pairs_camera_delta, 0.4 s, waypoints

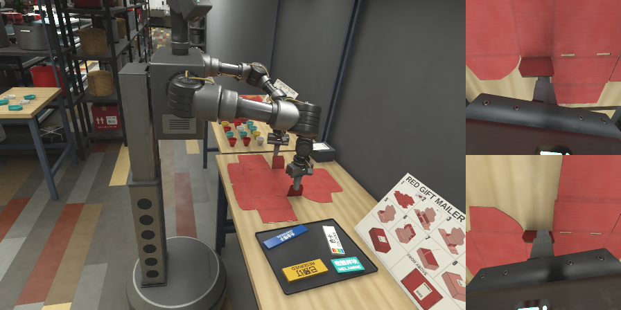R 286 144 1259, -5 88 48, -91 16 -39, 0. L 232 0 1515, -6 88 48, -99 -10 4, 0. Base. Camera 787, 6 -88 -48

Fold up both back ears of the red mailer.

R: position x=-11 y=-7 z=+59 rotation rx=+7.7 ry=-0.2 rz=+1.6 grip=+1 | L: position x=+9 y=+46 z=-36 rotation rx=-7.7 ry=+0.4 rz=-1.5 | base forward=+0 left=+0 turn_left=+0.0
